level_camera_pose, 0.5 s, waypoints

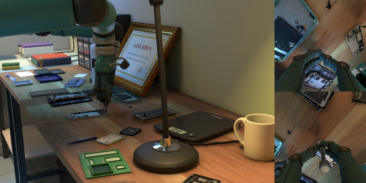R -110 330 1222, 1 100 0, -36 0 -93, 3, tips 0 -10 145, 12 9 146, -12 13 145. L -137 353 1381, -20 95 -23, -34 -29 -90, 0, tips 0 6 145, 12 -4 146, -12 -3 146. Base. Camera 391, -1 25 97, 100 2 0
R473582556501600500464500407003t500500500i500500500m500500500 L466588595480595477466471410000t500500500i500500500m500500500 B500500500

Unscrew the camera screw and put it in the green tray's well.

R473583556500600500463500407000t500521489i500489495m500478489 Lt500498499i500502499m500502500
